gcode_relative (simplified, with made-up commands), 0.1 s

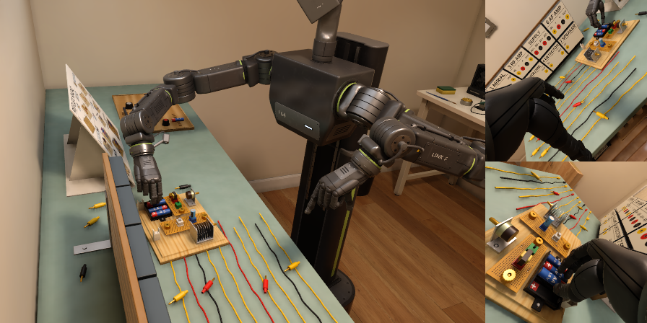R 597 -41 53, 4 6 -100, 20 98 6, 14, tips 12 26 105, 20 53 105, 5 52 105, -9 35 49, -18 34 44. L 379 361 181, 0 0 -100, -91 42 0, 60, tips 13 11 103, 13 -88 104, 5 -36 62, -9 -33 56, -18 -33 51. Base. Camera 1000 785 679, -57 -67 -48, -78 62 8

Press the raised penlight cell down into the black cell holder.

T1 G91 G1 X0.7 Y0.2 Z0.0 A-0.2 B0.0 C0.0 S14.4
T1 M100 (middle) 0.0 1.2 0.0
T1 M100 (ring) 0.0 -0.3 2.1
T2 G91 G1 X0.3 Y0.3 Z-0.2 A0.0 B0.0 C0.0 S60.3
